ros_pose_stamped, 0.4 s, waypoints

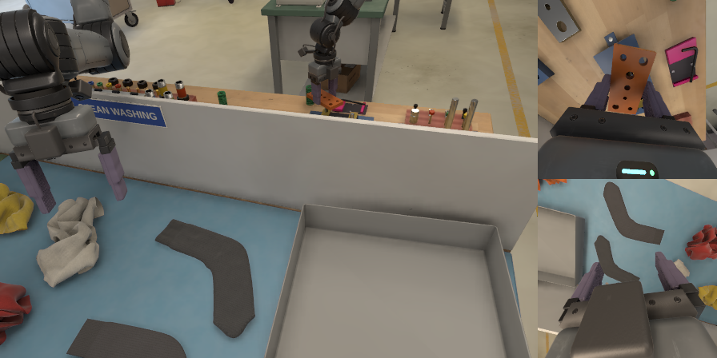R 598 -221 385, 24 0 -97, 0 -100 0, 94. L -21 311 117, 0 0 -100, -42 91 0, 56. Base. Camera 1017 15 727, -75 6 -66, 16 98 -9
right_pose: {position: {x: 0.5980, y: -0.2215, z: 0.3853}, orientation: {x: -0.992, y: -0.001, z: -0.123, w: 0.000}}
right_gripper: {position: 0.0940}
left_pose: {position: {x: -0.0209, y: 0.3112, z: 0.1170}, orientation: {x: -0.214, y: 0.977, z: 0.002, w: 0.000}}
left_gripper: {position: 0.0559}
base: {forward: 0.0000, left: 0.0000, turn_left: 0.000}

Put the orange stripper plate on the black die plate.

right_pose: {position: {x: 0.5979, y: -0.2215, z: 0.3851}, orientation: {x: -0.992, y: 0.000, z: -0.122, w: 0.000}}
left_pose: {position: {x: 0.0048, y: 0.3472, z: 0.1149}, orientation: {x: -0.472, y: 0.882, z: 0.001, w: -0.001}}
left_gripper: {position: 0.0458}
base: {forward: 0.0000, left: 0.0001, turn_left: 0.000}
